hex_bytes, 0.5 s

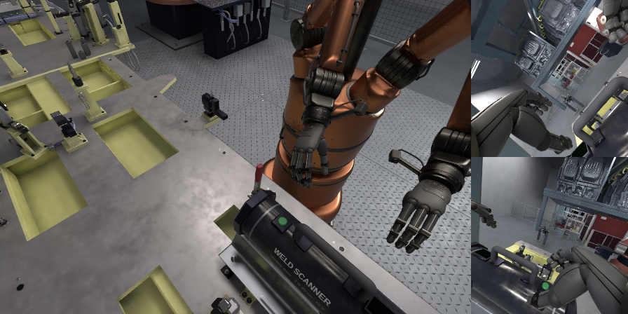R 182 425 326, 23 80 -56, -74 -24 -63, 62, tips 13 2 104, 18 77 106, 3 76 105, -10 77 102. L 293 415 189, -39 78 -48, 57 62 54, 61, tips 13 -2 104, 17 -76 105, 4 -76 105, -11 -77 102. Camera 784, 1 74 67, 100 -1 0

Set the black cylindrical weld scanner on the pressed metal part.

done
